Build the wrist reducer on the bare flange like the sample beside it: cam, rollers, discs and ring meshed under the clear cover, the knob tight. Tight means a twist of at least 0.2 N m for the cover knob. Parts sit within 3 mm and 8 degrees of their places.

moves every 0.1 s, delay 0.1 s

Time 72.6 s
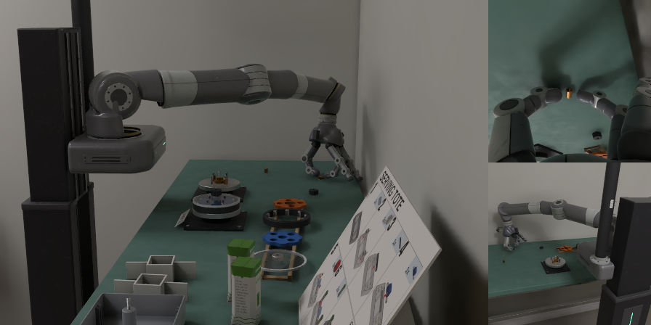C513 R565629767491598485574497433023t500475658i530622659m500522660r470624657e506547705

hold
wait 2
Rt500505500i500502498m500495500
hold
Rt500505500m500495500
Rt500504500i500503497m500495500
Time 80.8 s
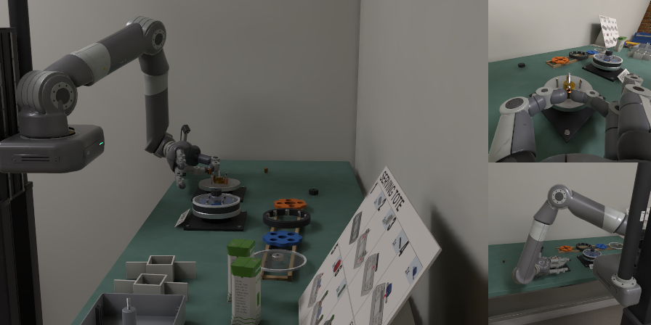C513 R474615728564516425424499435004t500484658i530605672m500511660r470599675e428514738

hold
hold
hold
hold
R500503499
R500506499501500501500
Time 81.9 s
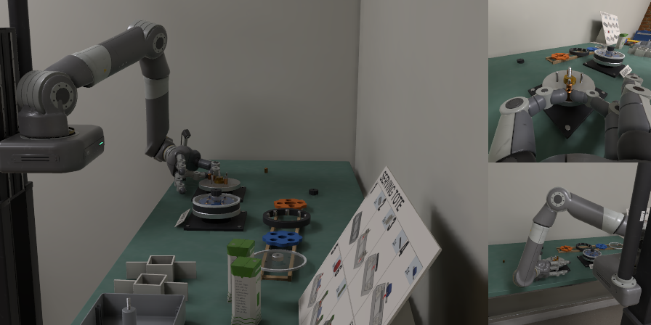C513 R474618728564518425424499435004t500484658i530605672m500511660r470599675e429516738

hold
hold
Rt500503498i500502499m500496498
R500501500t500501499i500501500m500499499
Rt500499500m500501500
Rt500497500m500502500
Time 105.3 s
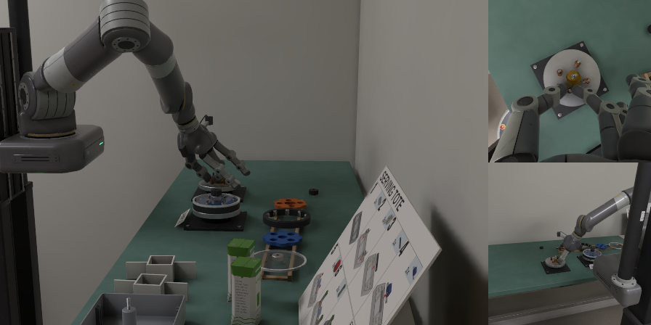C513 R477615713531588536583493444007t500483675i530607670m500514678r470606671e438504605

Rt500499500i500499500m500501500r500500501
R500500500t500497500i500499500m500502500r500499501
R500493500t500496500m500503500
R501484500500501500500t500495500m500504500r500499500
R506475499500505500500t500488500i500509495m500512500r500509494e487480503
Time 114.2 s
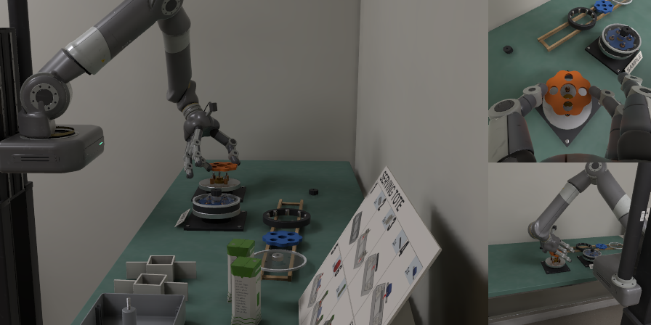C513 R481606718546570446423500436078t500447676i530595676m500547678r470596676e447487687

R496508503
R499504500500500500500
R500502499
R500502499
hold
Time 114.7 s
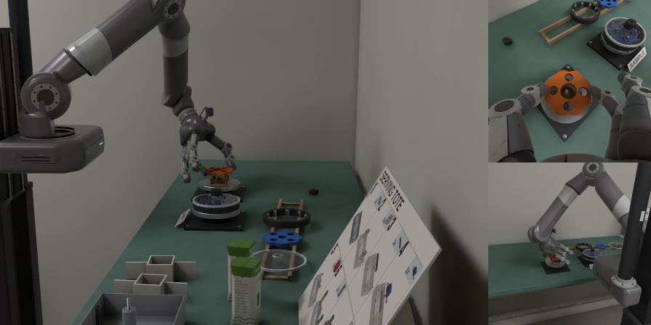C513 R480609719546570446424500435078t500446676i530595676m500547678r470596676e448488688

R500500500
hold
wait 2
R502501500499501501500
R504502500499502502500
hold
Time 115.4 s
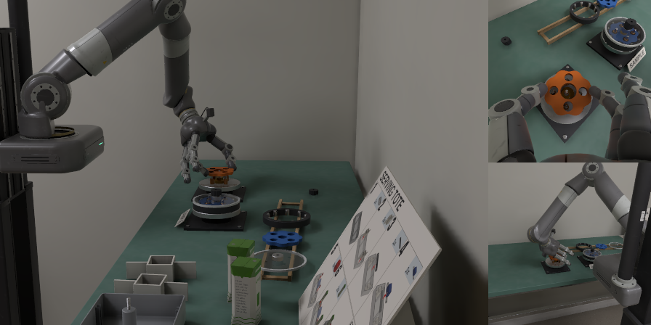C513 R481610719544571445423498436078t500446676i530595676m500547678r470596676e448489688

R501501500
R500502500
R500504501
R500506500
R499507500
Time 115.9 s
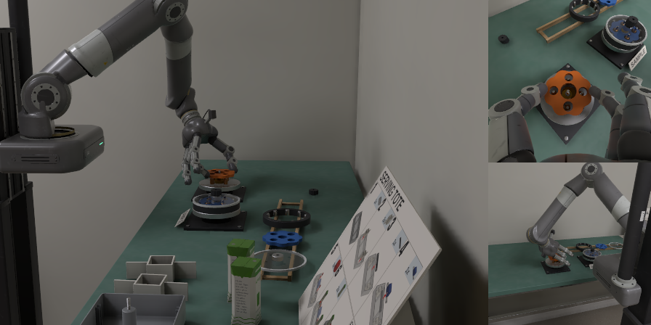C513 R481612719544571445423498436078t500446676i530595676m500547678r470596676e449491689

R499508500
R500508500e505507502
R500506500e505506500
R500503499
hold
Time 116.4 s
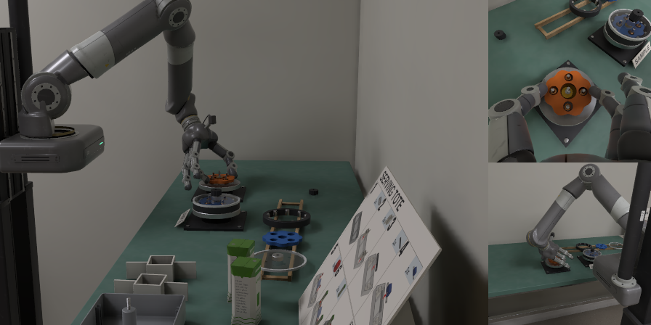C513 R481615719544571445423498436078t500446676i530595676m500547678r470596676e451493690

hold
R500500500
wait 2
Rt500505500m500492499
R500499500t500499500m500499500
Rt500499500m500501500
Rt500498500m500503500
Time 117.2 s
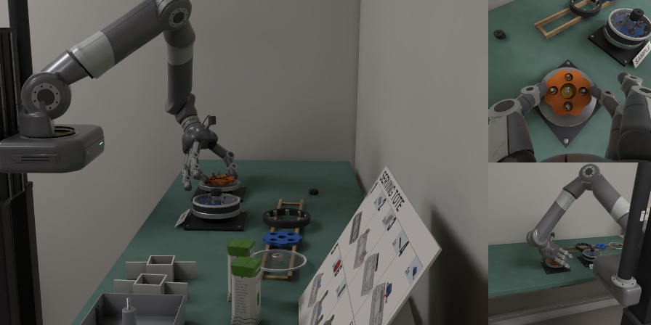C513 R481615719544571445423498436081t500445676i530595676m500549678r470596676e451493690

hold
hold
Rt500494500i500514493m500509500r500514492
Rt500492500i500520489m500510500r500520489
Rt500494500i500520488r500520488
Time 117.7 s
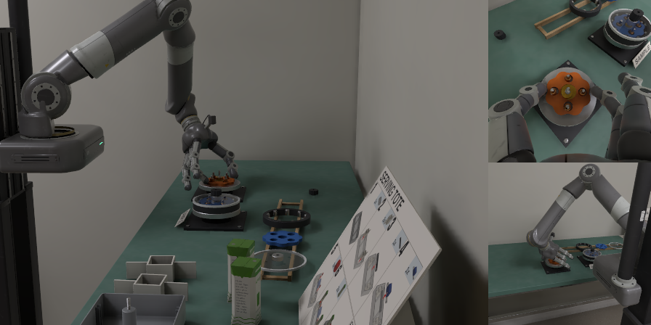C513 R481615719544571445423498436091t500441676i530603673m500555678r470603672e451493690

Rt500498500i500515489r500514489
Ri500510492r500507494
Ri500507494
Rr500507494
Rr500505496
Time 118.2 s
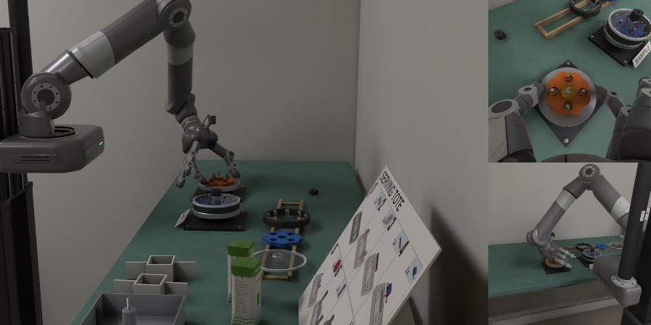C513 R481615719544571445423498436099t500438676i530623658m500560678r470619662e451493690

Ri500501499r500505496
R500496499
R501491498
R503487491500503500500r500502498
R508486480500507500500
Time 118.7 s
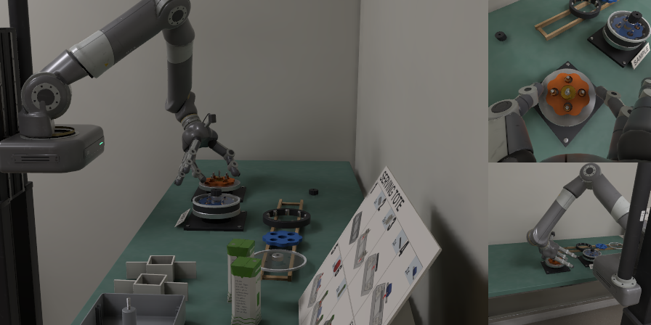C513 R481612718544571445423498436099t500438676i530624657m500560678r470623659e449490688

R513486468500510500500e498489476
R517486460501512500500e498489470
R518488455501513501500e497489470
R518488454501514501500e496490472
R518489453501515500500e496493473
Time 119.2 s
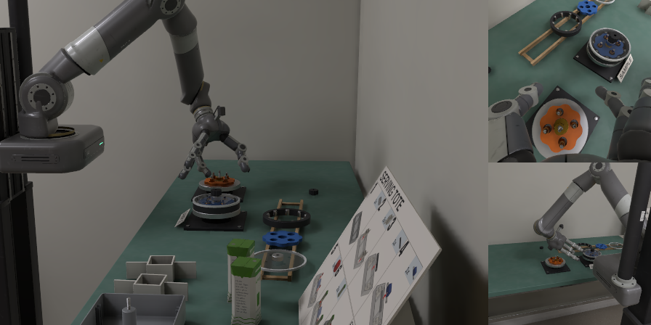C513 R489605698531572438411498454099t500438676i530624657m500560678r470623659e448484673

R519490453501515500500e497495474
R519491453501514500500e498497475
R519492453501514500500e499498476
R519493452501515500500e500501478
R520494452501515500500e501503479
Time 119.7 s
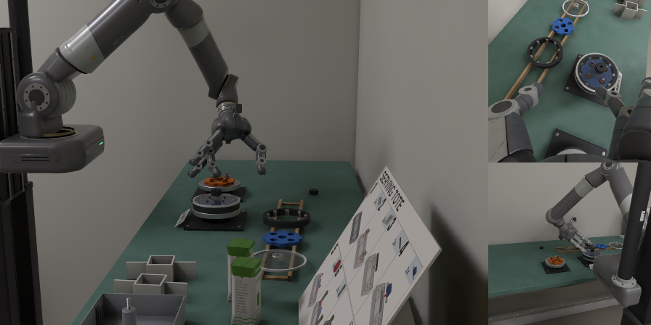C513 R498600674514573434402499478099t500438676i530624657m500560678r470623659e446482661

R519496452501514500500e502505480
R519497452500514500500e503507480
R519498452500514499500e505510480
R519500452501515499500e506512480
R519502451501514499500e508515482
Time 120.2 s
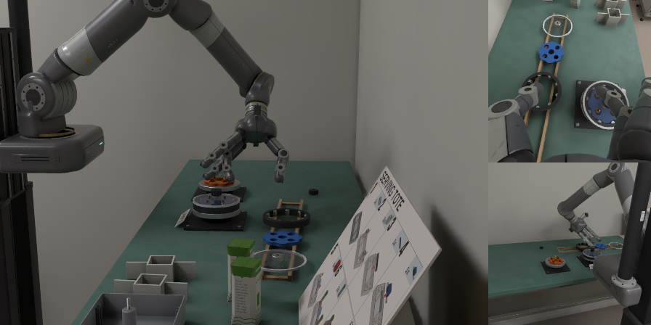C513 R510598644493575434400499510099t500438676i530624657m500560678r470623659e449487647

R519505452501514499500e510518482
R519509453501514499500e512522483
R518514454500513499500e514527484
R515520459500512499500
R513526467500509499500
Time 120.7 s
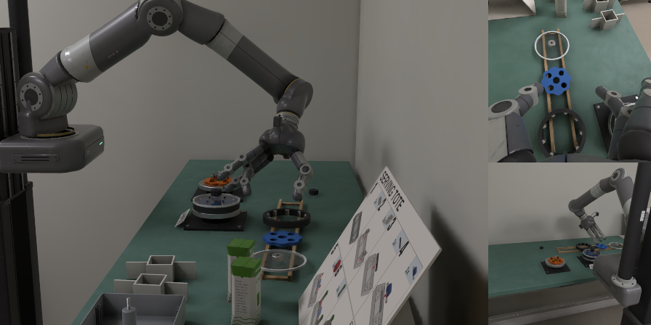C513 R520604618476576440407499537099t500438676i530624657m500560678r470623659e456501638

R509528478500506499500
R505526488500503499500
R502519496
R500510500
R500505501
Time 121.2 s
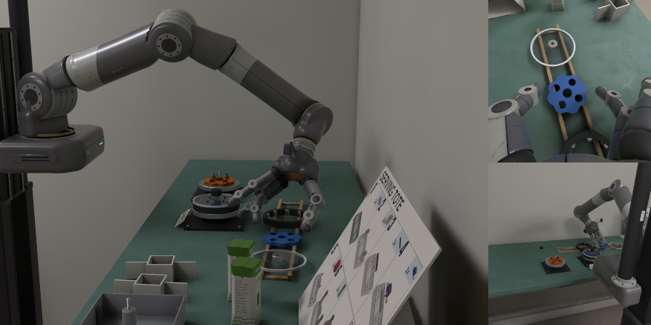C513 R523616609471576443411499545099t500438676i530624657m500560678r470623659e460511636

hold
R500501500
hold
hold
hold
R500504500
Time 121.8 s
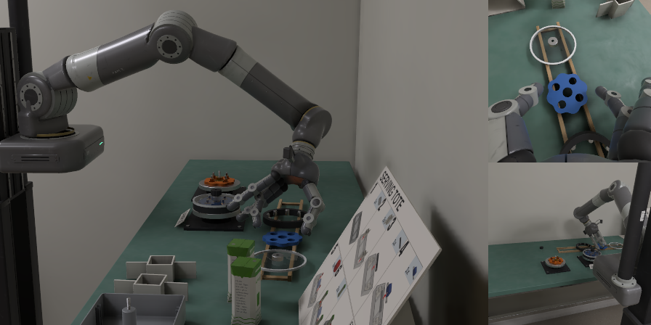C513 R523617609471577442410500544099t500438676i530624657m500560678r470623659e460512636

R501508501
R501510501
R500509500
R500508500
R500506500
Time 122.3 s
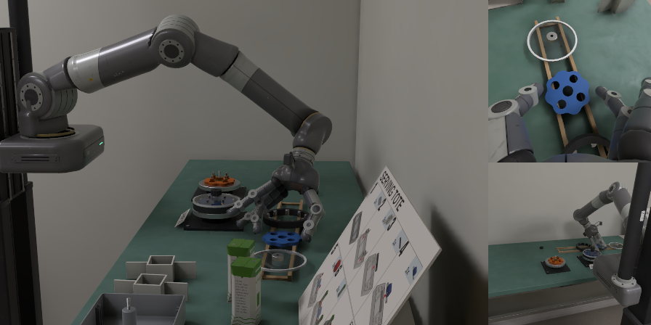C513 R523622609471576442410500544099t500438676i530624657m500560678r470623659e462515636

R500504501
R500502501
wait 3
Rt500505500m500495500r500502498
hold
Rm500495500
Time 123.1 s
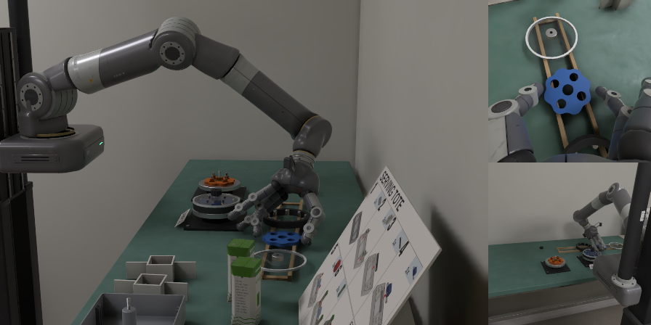C513 R523623610471577442410500544095t500440676i530624657m500558678r470622659e462515636

Rm500495500
Rm500495500
Rt500502500m500495500
Rt500503500m500495500
Rt500503500m500495500
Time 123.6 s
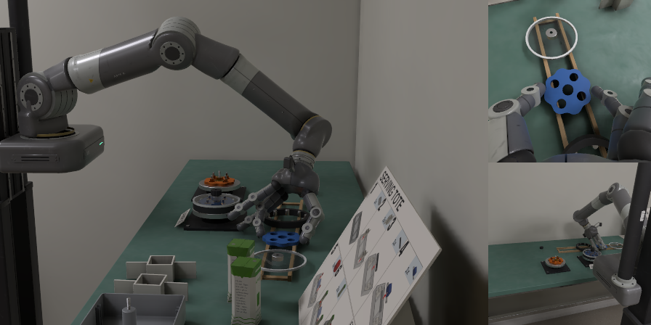C513 R523623610471577442410500544085t500443676i530624657m500551678r470622660e462515636

Rt500505500m500495500
Rt500501500m500499500
Rt500504500i500498502m500494499r500502498
Rt500507500i500493506m500488499r500498502
Rt500509499i500493506m500486498r500494505
Ri500492506r500492507
R500496500t500511499i500492506m500486498r500492506
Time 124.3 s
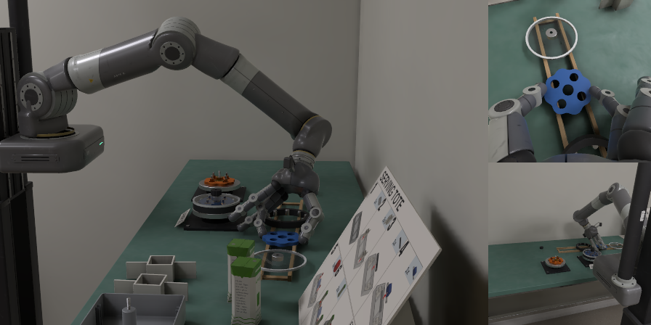C513 R523623610471577442410500544079t500445676i530618662m500547678r470618663e462515636

R500489500i500492506r500493505e497495496
R499480502500499500500i500492505m500485498r500493504
R497471504500498500500t500510500i500492505
R494465512500495500500i500492505r500495503
R491462523500491500500i500492505r500493504
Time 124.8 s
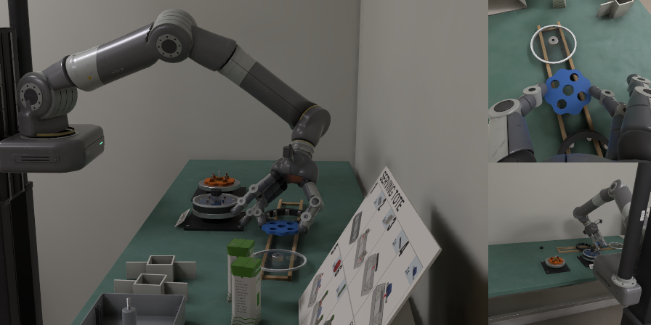C513 R523613611473577442409500542078t500446676i530606671m500547678r470606671e458505636

R487465533500488501500
R484472540500485501500e479465510
R482480543500483501500e480469510
R481485543500483501500i500500499r500498501e482473512
R482490544500483500500e484477513
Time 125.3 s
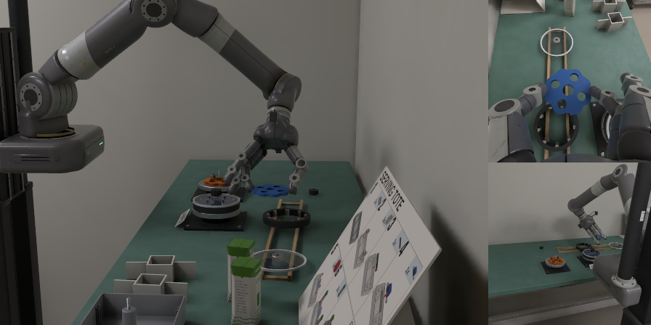C513 R515597631491577436401500514078t500446676i530599675m500547678r470600674e446486642

R482494545500483500500i500499500r500498501e486481513
R482496544500482501500i500496502e488484513
R482498544500482501500e490487513
R482500544501483501500e491489512
R482502544501483501500e493491513
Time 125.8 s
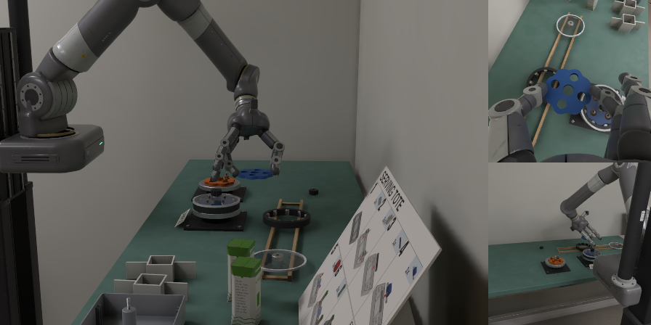C513 R505595656513576437402500479078t500446676i530596676m500547678r470598675e440477650

R482503543500483500500e495493513
R482504543500482500500e496495513
R482505543500482500500e498497513
R482506543501482500500e500499513
R482507544501482501500e502500514
